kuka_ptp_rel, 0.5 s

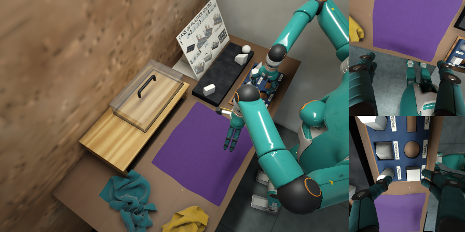R joints 98 77 -91 131 -87 72 84, 347 -214 138, 0 2 -100, -98 19 1, 62, tips 0 -40 145, 12 39 146, -12 39 147. L joints 120 67 -91 105 -64 86 -29, 431 171 297, 0 0 -100, 1 -100 0, 126, tips 0 75 145, 12 -74 147, -12 -74 147. Torso joints 476. Base. Camera 469 633 1121, 21 -47 -86, -93 -36 -4

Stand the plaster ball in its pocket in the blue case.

R: PTP_REL {A1 -0.73, A2 9.94, A3 -2.61, A4 -8.83, A5 3.27, A6 -0.82, A7 -18.99}
R: GRIP(62.5)
L: PTP_REL {A1 0.23, A2 0.17, A3 0.10, A4 0.15, A5 0.04, A6 0.11, A7 0.09}
